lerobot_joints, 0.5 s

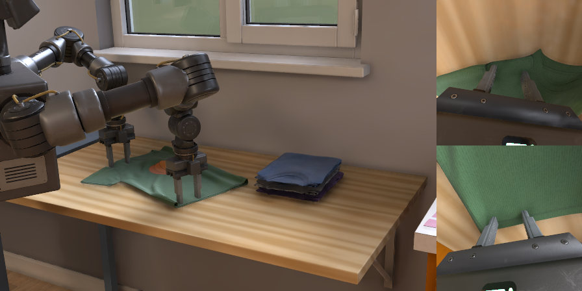R joints 103 11 -116 102 -65 8 -100, 497 -97 14, 0 0 -100, 99 16 0, 50. L joints 109 46 -124 125 -66 -1 85, 426 315 14, 0 0 -100, 99 17 0, 50. Torso joints 635. Base. Camera -131 -1582 662, 42 86 -30, 89 -45 -4
{"right_j1.pos": 103.1, "right_j2.pos": 11.1, "right_j3.pos": -115.6, "right_j4.pos": 101.6, "right_j5.pos": -65.2, "right_j6.pos": 8.0, "right_j7.pos": -100.0, "right_grip.pos": 45, "left_j1.pos": 108.8, "left_j2.pos": 45.6, "left_j3.pos": -124.2, "left_j4.pos": 124.8, "left_j5.pos": -65.9, "left_j6.pos": -0.6, "left_j7.pos": 84.9, "left_grip.pos": 45, "t1.pos": 634.7, "forward.pos": 0.0, "left.pos": 0.0, "turn_left.pos": 0.0}

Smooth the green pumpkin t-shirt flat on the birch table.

{"right_j1.pos": 102.7, "right_j2.pos": 11.0, "right_j3.pos": -115.8, "right_j4.pos": 101.1, "right_j5.pos": -65.1, "right_j6.pos": 8.3, "right_j7.pos": -100.4, "right_grip.pos": 40, "left_j1.pos": 108.5, "left_j2.pos": 45.7, "left_j3.pos": -124.3, "left_j4.pos": 124.7, "left_j5.pos": -65.7, "left_j6.pos": -1.0, "left_j7.pos": 84.6, "left_grip.pos": 41, "t1.pos": 634.2, "forward.pos": 0.0, "left.pos": 0.0, "turn_left.pos": 0.0}
